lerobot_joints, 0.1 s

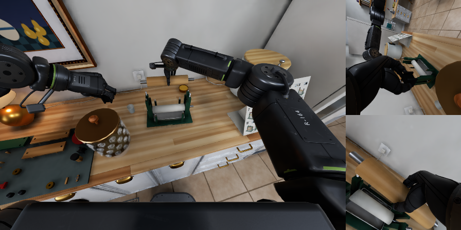R joints 91 11 -88 72 59 -71 59, 643 27 295, 0 0 -100, 99 12 0, 44, tips 13 10 105, 18 67 105, 4 67 106, -11 67 102, -23 64 91. L joints 122 84 -105 131 106 -54 -47, 431 237 380, 50 6 -86, -11 99 0, 22, tips 13 -22 104, 20 -57 105, 6 -57 105, -8 -36 47, -19 -35 43. Torso joints 910. Base. Head 0 52. Camera 131 2 658, 61 0 -79, 0 -100 0
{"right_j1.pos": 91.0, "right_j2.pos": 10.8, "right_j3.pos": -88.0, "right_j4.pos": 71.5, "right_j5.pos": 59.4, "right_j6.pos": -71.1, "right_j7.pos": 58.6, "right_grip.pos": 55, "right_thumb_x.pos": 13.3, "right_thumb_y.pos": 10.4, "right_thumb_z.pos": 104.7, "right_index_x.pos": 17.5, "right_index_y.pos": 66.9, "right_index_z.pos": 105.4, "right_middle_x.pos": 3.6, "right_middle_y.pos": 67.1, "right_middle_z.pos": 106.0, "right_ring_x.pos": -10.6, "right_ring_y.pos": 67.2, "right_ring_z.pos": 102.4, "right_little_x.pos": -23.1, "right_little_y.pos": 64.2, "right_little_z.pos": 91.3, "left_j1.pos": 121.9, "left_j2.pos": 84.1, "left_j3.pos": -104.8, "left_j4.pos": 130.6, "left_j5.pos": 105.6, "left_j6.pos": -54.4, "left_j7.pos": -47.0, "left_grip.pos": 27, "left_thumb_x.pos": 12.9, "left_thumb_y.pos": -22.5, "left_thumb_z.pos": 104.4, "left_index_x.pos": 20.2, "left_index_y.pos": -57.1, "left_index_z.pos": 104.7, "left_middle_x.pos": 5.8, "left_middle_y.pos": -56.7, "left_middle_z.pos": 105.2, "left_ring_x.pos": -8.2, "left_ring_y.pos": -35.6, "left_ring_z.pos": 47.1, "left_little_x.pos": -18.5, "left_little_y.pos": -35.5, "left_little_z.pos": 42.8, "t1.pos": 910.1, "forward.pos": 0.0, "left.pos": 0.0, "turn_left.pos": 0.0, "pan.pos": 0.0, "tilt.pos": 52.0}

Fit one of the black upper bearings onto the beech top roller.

{"right_j1.pos": 91.4, "right_j2.pos": 11.6, "right_j3.pos": -91.2, "right_j4.pos": 73.4, "right_j5.pos": 60.2, "right_j6.pos": -68.8, "right_j7.pos": 60.7, "right_grip.pos": 36, "right_thumb_x.pos": 13.2, "right_thumb_y.pos": 41.4, "right_thumb_z.pos": 96.7, "right_index_x.pos": 17.9, "right_index_y.pos": 50.0, "right_index_z.pos": 102.3, "right_middle_x.pos": 3.9, "right_middle_y.pos": 58.1, "right_middle_z.pos": 104.3, "right_ring_x.pos": -9.9, "right_ring_y.pos": 63.0, "right_ring_z.pos": 101.3, "right_little_x.pos": -23.4, "right_little_y.pos": 61.5, "right_little_z.pos": 91.4, "left_j1.pos": 121.7, "left_j2.pos": 84.3, "left_j3.pos": -105.0, "left_j4.pos": 130.8, "left_j5.pos": 105.3, "left_j6.pos": -54.2, "left_j7.pos": -47.1, "left_grip.pos": 9, "left_thumb_x.pos": 13.6, "left_thumb_y.pos": -37.6, "left_thumb_z.pos": 100.4, "left_index_x.pos": 18.5, "left_index_y.pos": -50.1, "left_index_z.pos": 103.3, "left_middle_x.pos": 5.3, "left_middle_y.pos": -49.1, "left_middle_z.pos": 102.3, "left_ring_x.pos": -8.3, "left_ring_y.pos": -35.3, "left_ring_z.pos": 47.4, "left_little_x.pos": -18.3, "left_little_y.pos": -35.6, "left_little_z.pos": 42.9, "t1.pos": 912.5, "forward.pos": -0.1, "left.pos": -0.3, "turn_left.pos": 0.0, "pan.pos": 0.0, "tilt.pos": 52.0}
